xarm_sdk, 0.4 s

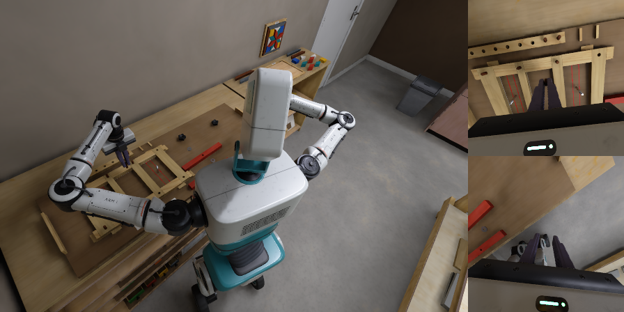R 358 -300 156, 0 0 -100, -43 -90 0, 35. L 488 350 115, 1 1 -100, 30 -95 0, 9. Base. Camera -275 293 984, 54 -36 -76, -45 -89 11
right.set_servo_cartesian([358.5, -299.7, 155.8, -179.9, 0.0, -25.2])
right.set_gripper_position(235)
left.set_servo_cartesian([487.8, 349.8, 114.7, -179.8, -0.7, 17.7])
left.set_gripper_position(57)
base.move(0.0, 0.0, 0.0)

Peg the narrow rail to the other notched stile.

right.set_servo_cartesian([358.5, -299.9, 156.0, -179.9, -0.1, -25.2])
left.set_servo_cartesian([391.6, 291.8, 114.4, -180.0, 0.1, 17.7])
left.set_gripper_position(0)
